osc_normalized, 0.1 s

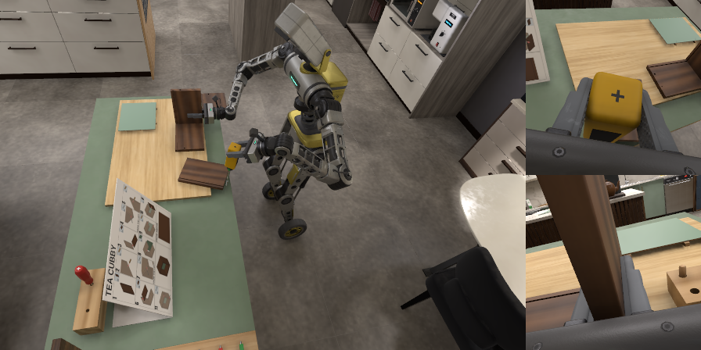R 572 -179 952, 99 -15 0, -15 -99 1, 16. L 484 320 1176, 72 -51 -47, -57 -82 0, 42. Base. Camera 714 1091 2019, -28 -58 -77, -94 31 11

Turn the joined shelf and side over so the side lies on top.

[-0.002, 0.002, 0.008, 0.047, 0.000, 0.002, 0.98, 0.000, 0.000, 0.000, 0.000, 0.000, 0.000, 0.42, 0.000, 0.000, 0.000]
